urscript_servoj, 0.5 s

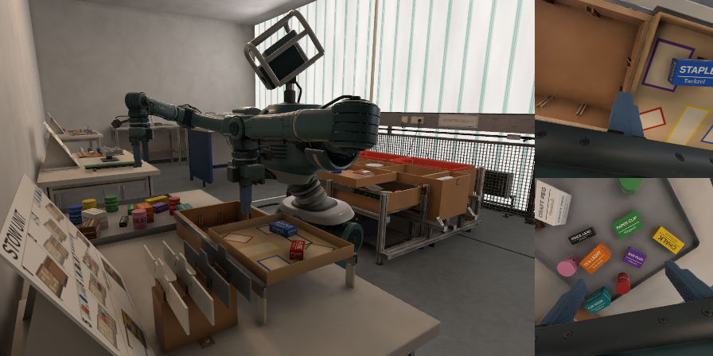R joints 116 73 -100 107 -78 102 -115, 400 -371 981, -1 0 -100, -51 -86 0, 110. L joints 105 47 -96 135 -80 86 -98, 307 143 910, 0 0 -100, 8 100 0, 0. Torso joints 304. Base. Camera 770 824 1169, -60 -77 -21, -79 62 -1
servoj([2.0274, 1.2777, -1.7508, 1.8693, -1.3643, 1.7824, -2.0005]) # right
rq_move(0) # right
servoj([1.8263, 0.8197, -1.6803, 2.3479, -1.3962, 1.5005, -1.7065]) # left
rq_move(255) # left
set_torso([0.304])
set_base([0.000, 0.000, 0.0000])

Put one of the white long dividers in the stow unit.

servoj([2.0280, 1.2782, -1.7505, 1.8687, -1.3637, 1.7833, -2.0010]) # right
servoj([1.9080, 0.9285, -1.6688, 2.0565, -1.3161, 1.6233, -1.4716]) # left
rq_move(224) # left
set_base([0.000, 0.000, -0.0004])
